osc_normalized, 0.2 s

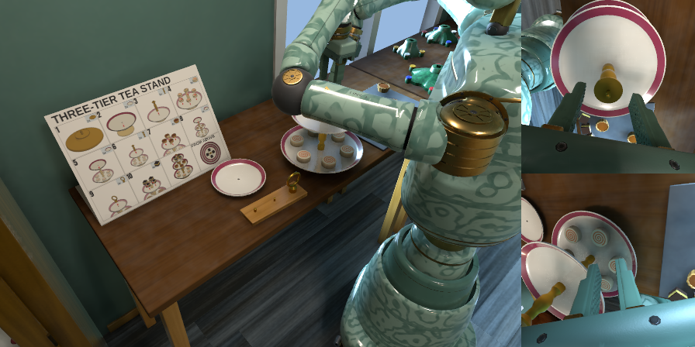R 449 -175 199, 7 41 -91, -16 -89 -42, 19. L 412 -24 271, 0 0 -100, 84 -55 0, 52. Base. Camera 118 848 752, 37 -64 -67, -87 -50 0

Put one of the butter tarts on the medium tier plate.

[0.000, 0.000, 0.000, 0.000, 0.000, 0.000, 0.66, -0.024, 0.135, 0.098, 0.000, 0.000, 0.000, 0.06, 0.000, 0.000, 0.000]
